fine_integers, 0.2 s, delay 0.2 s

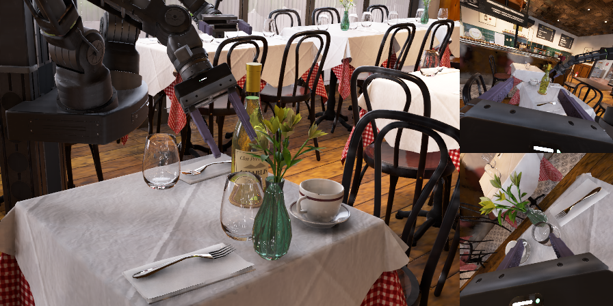R 484 -576 934, 51 -41 -76, -86 -33 -39, 64. L 417 109 1059, 37 -92 -7, -93 -37 -1, 110. Camera 550 -1591 1261, -7 94 -32, 100 8 3
48354,-57559,93359,23129,-18074,10875,6379,41673,10918,105945,15461,-10504,14483,11000

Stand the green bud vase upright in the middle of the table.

49142,-59620,93550,23281,-14055,11912,6379,41673,10918,105948,15451,-10506,14488,11000
